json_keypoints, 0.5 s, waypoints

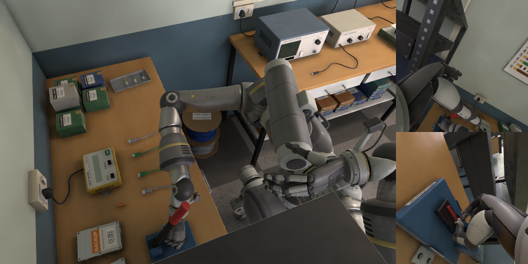R 673 83 38, 50 -3 -86, 6 100 0, 3, tips 15 27 90, 15 47 92, 5 38 52, -9 36 47, -18 35 43. L 436 167 546, 54 -79 -30, -83 -55 -7, 81, tips 13 10 103, 18 -89 104, 3 -89 105, -11 -90 102, -24 -88 86. Camera 690 371 1004, -22 -57 -79, -93 36 1
{"right": {"points": [613.0, 87.1, 141.9, 672.6, 72.0, 38.3, 674.0, 94.7, 38.3], "thumb": [14.5, 26.9, 90.2], "index": [15.4, 46.9, 92.1], "middle": [5.5, 37.5, 52.3], "ring": [-8.8, 35.5, 47.0], "little": [-18.1, 34.7, 42.9]}, "left": {"points": [371.3, 260.8, 581.8, 394.6, 139.0, 542.4, 478.4, 194.2, 549.9], "thumb": [12.6, 10.3, 103.3], "index": [17.8, -89.0, 104.3], "middle": [3.3, -89.5, 105.3], "ring": [-10.6, -90.1, 102.1], "little": [-23.6, -87.9, 85.7]}}

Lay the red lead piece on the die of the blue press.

{"right": {"points": [612.9, 86.9, 141.9, 672.6, 70.1, 38.3, 674.2, 96.2, 38.3], "thumb": [14.7, 24.1, 90.2], "index": [15.0, 50.9, 92.4], "middle": [5.4, 37.0, 53.8], "ring": [-8.7, 34.7, 47.7], "little": [-17.7, 34.7, 43.0]}, "left": {"points": [371.2, 261.0, 581.8, 394.5, 139.2, 542.3, 478.3, 194.4, 549.9]}}
